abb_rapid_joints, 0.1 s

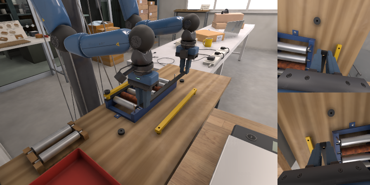R joints -11 10 90 0 -100 -78, 491 -133 114, 0 1 -100, -100 2 0, 17. L joints 0 10 90 0 -101 -91, 498 214 114, 0 0 -100, 100 -2 0, 17. Torso joints 845. Base. Camera 766 -497 435, -54 66 -52, 79 61 -4
T_ROB_R: MoveAbsJ [-11.2,10.0,90.2,0.4,-100.3,-77.7], vmax, fine, tool0;
T_ROB_R: g_MoveTo 17.5;
T_ROB_L: MoveAbsJ [-0.2,9.8,90.5,0.0,-100.5,-90.7], vmax, fine, tool0;
T_ROB_L: g_MoveTo 17.5;
Set_torso [845.0];
Set_base [0.0,0.0,0.0];

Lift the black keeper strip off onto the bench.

T_ROB_R: MoveAbsJ [-10.8,12.9,80.2,0.3,-92.9,-78.2], vmax, fine, tool0;
T_ROB_R: g_MoveTo 9.7;
T_ROB_L: MoveAbsJ [-0.2,12.8,80.3,0.0,-93.2,-90.8], vmax, fine, tool0;
T_ROB_L: g_MoveTo 9.7;
Set_base [0.2,0.0,0.0];
